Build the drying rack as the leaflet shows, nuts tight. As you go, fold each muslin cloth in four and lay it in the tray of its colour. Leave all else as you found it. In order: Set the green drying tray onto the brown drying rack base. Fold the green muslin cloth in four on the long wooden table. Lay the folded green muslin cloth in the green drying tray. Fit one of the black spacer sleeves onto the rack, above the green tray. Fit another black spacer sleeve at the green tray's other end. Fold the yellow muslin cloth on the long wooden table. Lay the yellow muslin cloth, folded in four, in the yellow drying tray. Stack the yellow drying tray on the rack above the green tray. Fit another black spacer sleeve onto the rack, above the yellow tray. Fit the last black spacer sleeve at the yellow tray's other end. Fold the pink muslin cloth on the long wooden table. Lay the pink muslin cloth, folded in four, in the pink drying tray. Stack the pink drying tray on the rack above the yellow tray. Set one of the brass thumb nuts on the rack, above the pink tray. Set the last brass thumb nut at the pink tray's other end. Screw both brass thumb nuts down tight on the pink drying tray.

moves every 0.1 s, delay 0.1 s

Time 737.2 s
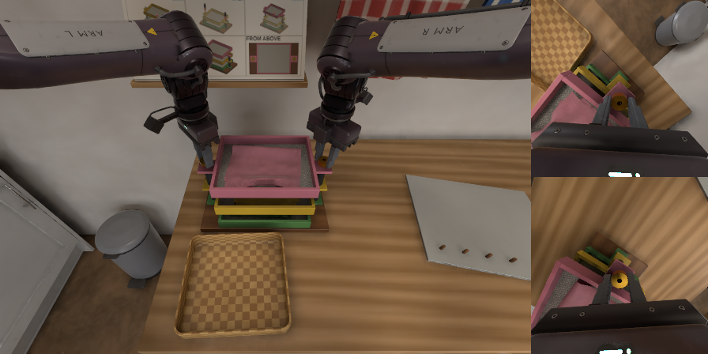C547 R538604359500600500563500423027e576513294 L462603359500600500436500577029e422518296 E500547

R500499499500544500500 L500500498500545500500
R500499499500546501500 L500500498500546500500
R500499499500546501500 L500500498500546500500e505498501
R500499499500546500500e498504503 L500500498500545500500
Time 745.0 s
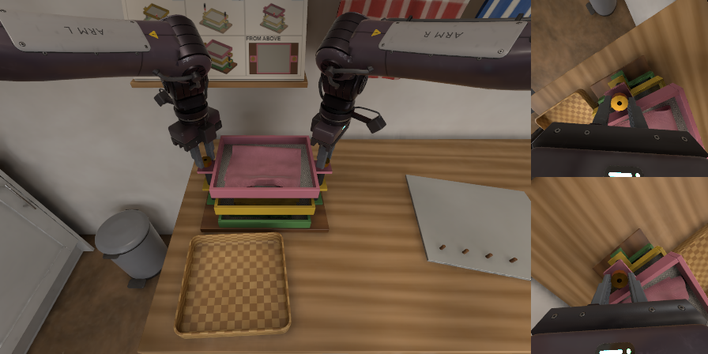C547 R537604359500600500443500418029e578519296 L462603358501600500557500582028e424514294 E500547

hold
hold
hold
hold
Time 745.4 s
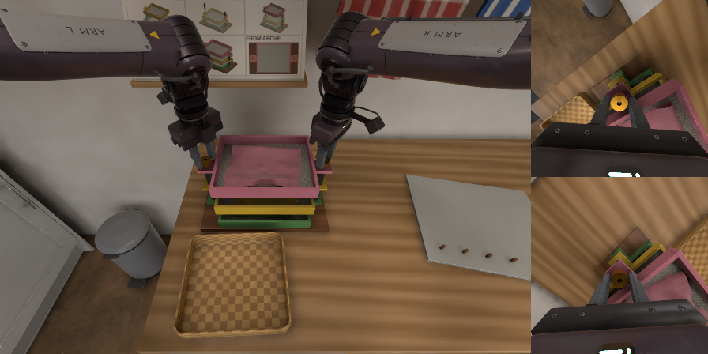C547 R538604359500600500436500423033e578518297 L462604358501600500564500577032e424514294 E500547

L500499498
R500499498501497500500 L500499498500497500500
R500499498501481500500 L500499499500480500500
R500499498500463500500e492492498 L500499499500463500500
R500500499500456500500 L500499499500456500500
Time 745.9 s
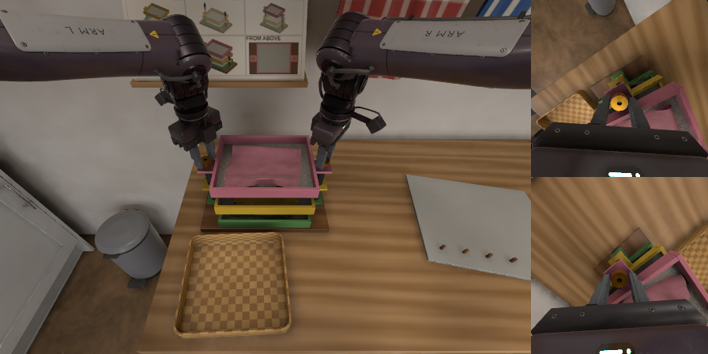C547 R537603359500600501446501416033e578518296 L462603358501600500553500585032e424515294 E500547

R500499499500454500500 L499499498500454500500
R501500498500454499500e494498501 L500500498500454500500e500508505
R501499498500454499500 L500500498500455500500e503503503
R500500498500454500500e497501502 L500499499500455500500e504501502
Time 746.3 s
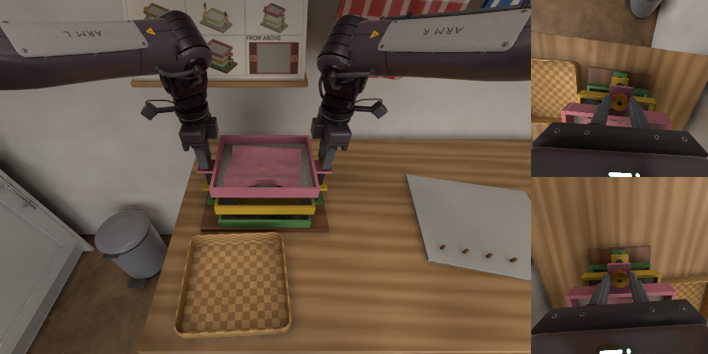C547 R538604359500600500512500401033e576514295 L462604358501600500488500599032e421519296 E500547

R500499499500458500500e499504503 L500499499500457500500e505501502
R501500499500474500500 L500499499500473500500
hold
L500499498500499500500
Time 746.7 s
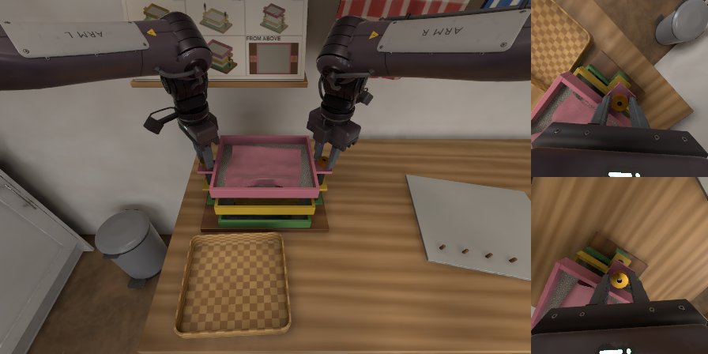C547 R538604359500600500564500423033e576514295 L462604358500600500436500577032e421519296 E500547

R499499499501500500484 L500499498500500500485
hold
hold
hold
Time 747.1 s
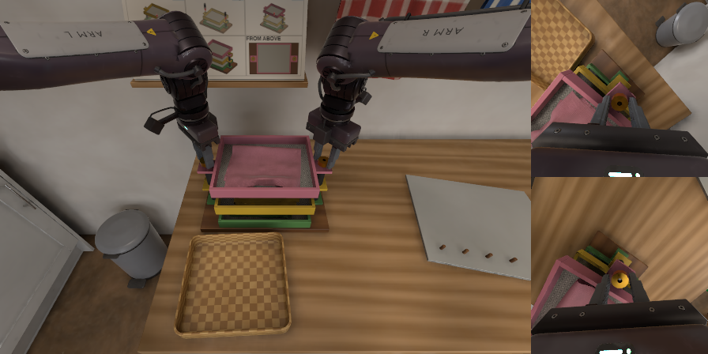C547 R538604359500600501565501424033e576514295 L462603358500600500435500576032e421519296 E500547

hold
R500499499
R500499499500503500500 L500500498500503500500
R500499499500519500500 L500500498500519500500
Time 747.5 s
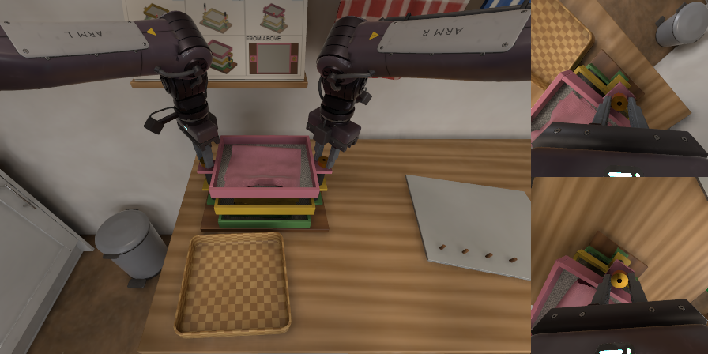C547 R538604359500600501565500424029e576514295 L462603358500600500435500576029e421519296 E500547

R500499499500537501500 L500500498500537500500
R500499499500545501500 L500500498500545500500e510491498
R500499499500546500500 L500500498500546500500
R500499499500546500500e499507504 L500500498500546500500e507497500
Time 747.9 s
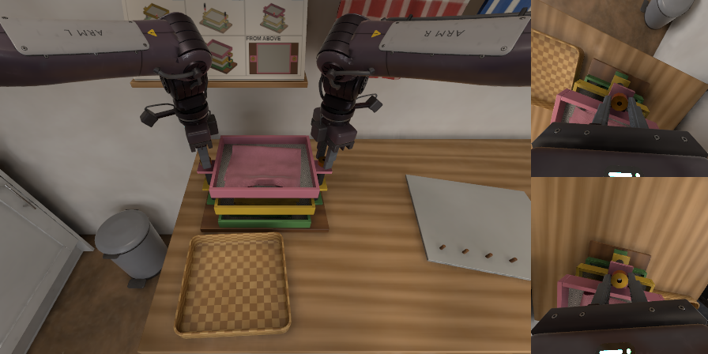C547 R538604359500600500533500405029e578517296 L462603358501600500467500594029e423516295 E500547

R500499499500546501500e498502502 L500500498500546500500
R500499499500546500500e497501502 L500500498501546500500e504501502
R500499499500543500510e496501502 L500500498501542500510
R500499499500527500504 L500500498500526500504
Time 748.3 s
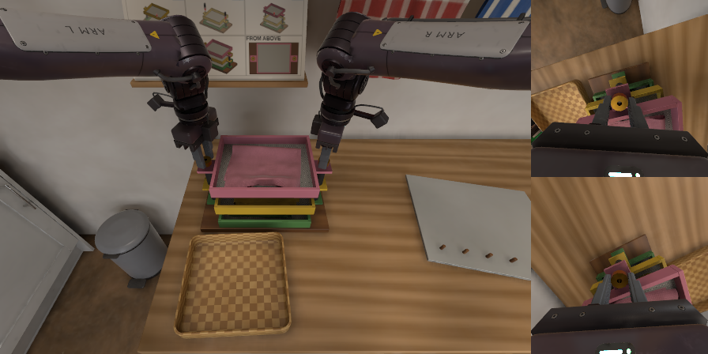C547 R538604359500600500464500407029e578519296 L462603358500600500536500593029e424514294 E500547

L500500498500509500500
hold
hold
R500500498500500500500
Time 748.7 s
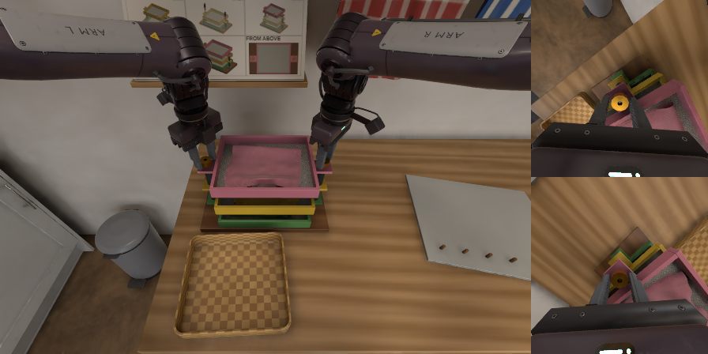C547 R538604359500600500436500423033e578519297 L462604358500600500564500577033e424513294 E500547

R500500498500497500500 L500499499500497500500
R500499498500481500500 L500499499500481500500
R500499499500463500500 L500499499500463500500
R500499499500455500500e491491498 L500500499500455500500
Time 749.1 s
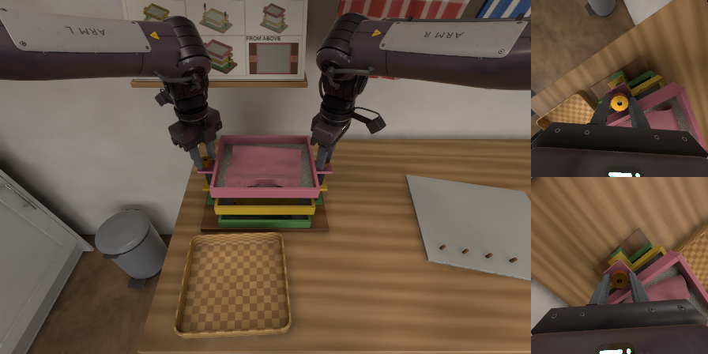C547 R538604359500600500446500416033e578518296 L462604358501600500554500584033e424514294 E500547

R500500498500454500500 L500500499500454500500
R500499498501455500500 L500499498500455500500
R500499498501455500500e495499500 L500499498500455500500e502505504
R500499499500454500500e497504503 L500499499500454500500
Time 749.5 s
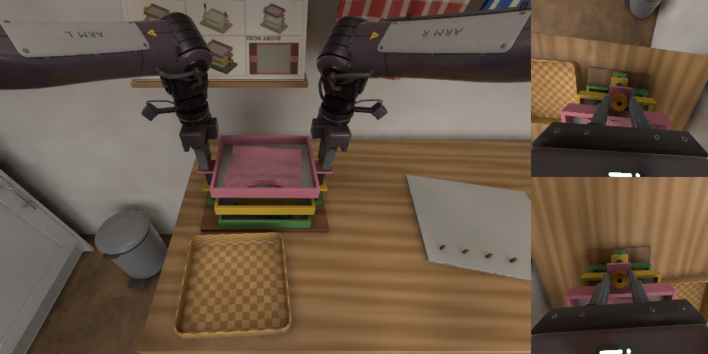C547 R538604359500600500512500401033e576514295 L462604358500600500488500599033e421519296 E500547

R500500499500457500500 L500499499500457500500e503504503
R500500499500474500500 L500500499500473500500
R500499498500491500500
hold
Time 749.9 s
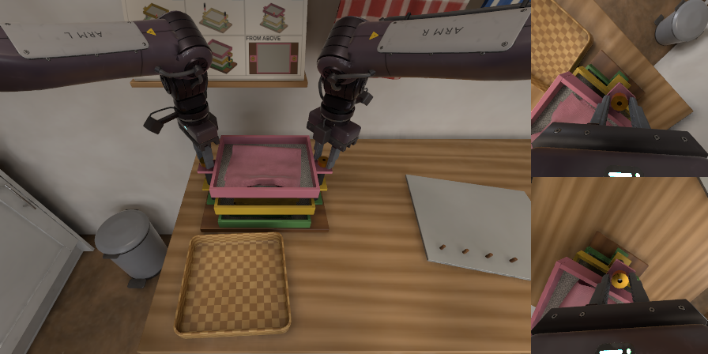C547 R537604359500600500564500423033e576513294 L462604358500600500436500576033e421519296 E500547

R501499498501500500484 L500499498500500500484
hold
R500499499
hold
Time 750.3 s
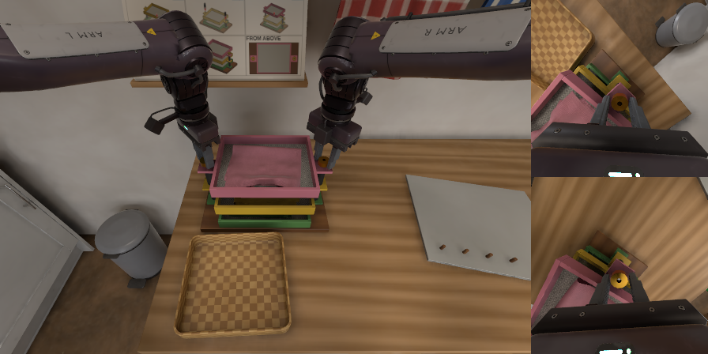C547 R538604358500600501565501424033e576513294 L462604358500600500435500576033e421519296 E500547

hold
hold
R500500499500503500500 L500500498500504500500
R500500499500519500500 L500500498500520500500
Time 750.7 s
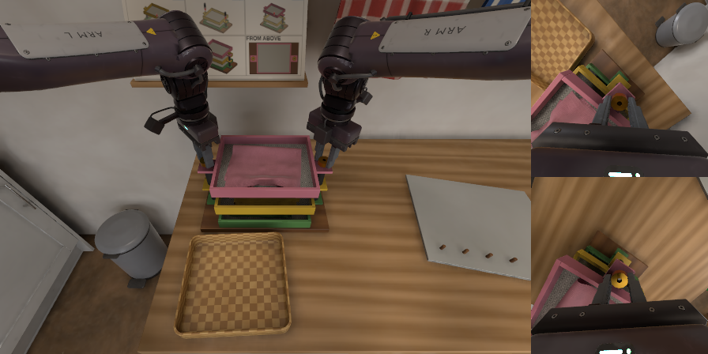C547 R538604358500600501565501424027e576513294 L462603358500600500435500576029e421519296 E500547

R500500499500537500500 L500500498500537500500e508493499
R500500499500545500500 L500500498500544500500
R500500499500546500500 L500500498500546500500
R500500499500546501500 L500500498500546500500
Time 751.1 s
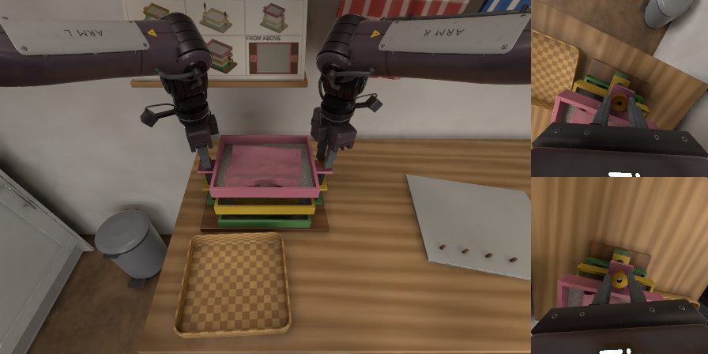C547 R538604359500600501533501405027e577516296 L462603359500600500467500595029e422516295 E500547

R500500499500546501500e498505503 L500500498500546500500e506497501
R500500499500546501500 L500500498500546500500
R500500499500542500500e495500502 L500500498500542500500e504502503
R500500499500526500500 L500500499501526501500
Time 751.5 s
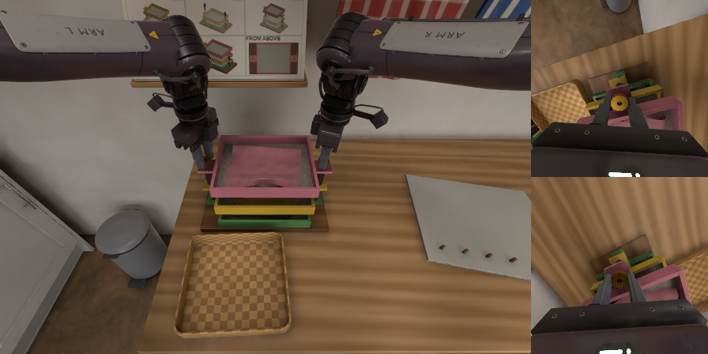C547 R538604359500600501456501410027e579519297 L462604359501600500544500590029e424514294 E500547

R500500499500509500500 L500500499500509500500
L500500499500502500500
hold
R500500499500500500510 L500500499500500500510
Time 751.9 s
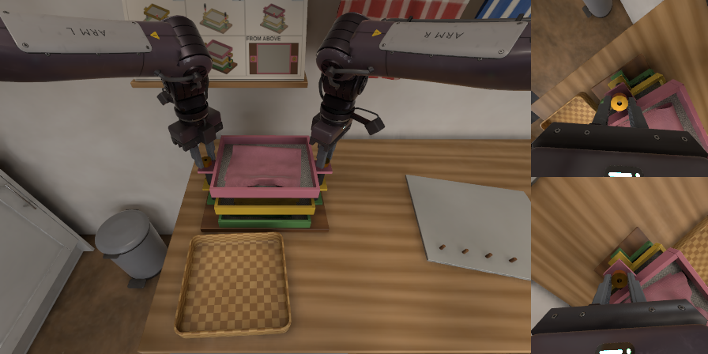C547 R538604359500600501436500423027e578519297 L462604359500600500564500577029e424514294 E500547

R500500499500500500506 L500500499500500500504
hold
hold
hold
L500499498
